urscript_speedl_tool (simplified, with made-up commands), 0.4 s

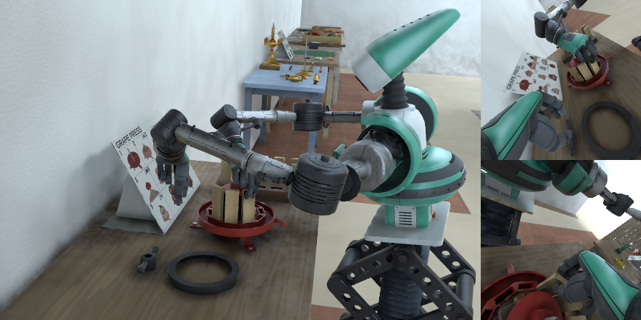R 43 546 1356, 5 100 -7, 50 -8 -86, 8, tips 15 39 124, 22 63 127, 3 61 126, -10 40 66, -21 39 60. L -123 484 1162, 0 100 0, 3 0 -100, 29, tips 15 -25 124, 24 -69 125, 6 -69 125, -10 -40 67, -22 -39 60. Base. Camera 697, 1 32 95, 100 -4 0

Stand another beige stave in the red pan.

right: speedl(in_tool([0.000, 0.000, 0.000, 0.00, 0.00, 0.00]), a=5)
right: rq_move(216)
right: set_thumb([0.001, -0.014, 0.002])
right: set_index([-0.002, 0.017, 0.001])
right: set_middle([0.000, 0.015, 0.002])
right: set_ring([0.000, 0.000, 0.000])
right: set_little([0.000, 0.000, 0.000])
left: speedl(in_tool([0.002, -0.007, 0.002, 0.00, 0.00, 0.00]), a=5)
left: rq_move(175)
left: set_thumb([0.000, 0.000, 0.000])
left: set_index([0.000, 0.000, 0.000])
left: set_middle([0.000, 0.000, 0.000])
left: set_ring([0.000, 0.000, 0.000])
left: set_little([0.000, 0.000, 0.000])
set_base([0.000, 0.000, 0.000])
